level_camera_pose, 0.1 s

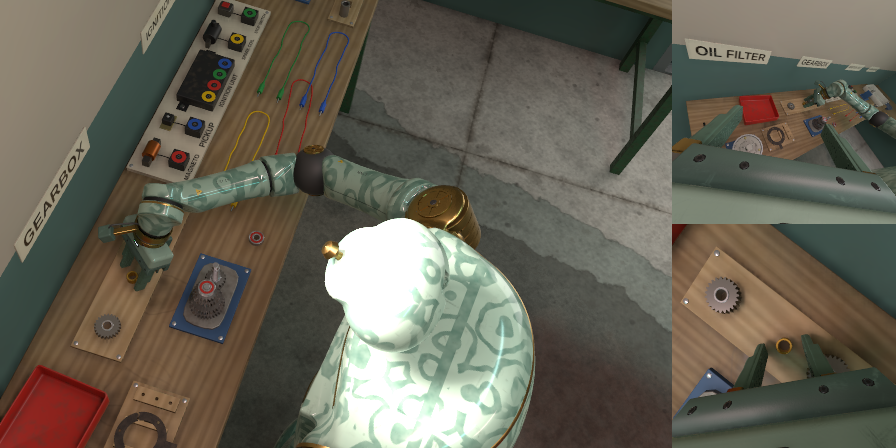R -211 1349 676, -30 93 -20, -57 -1 82, 48. L -142 1006 176, -47 47 75, 75 -24 62, 110. Base. Camera 1378, 12 85 52, 99 -14 0
R447837419470593480443499582048 L465751294453547575575476562110 B500500500

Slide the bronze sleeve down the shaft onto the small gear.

R447839419470593480443499582048
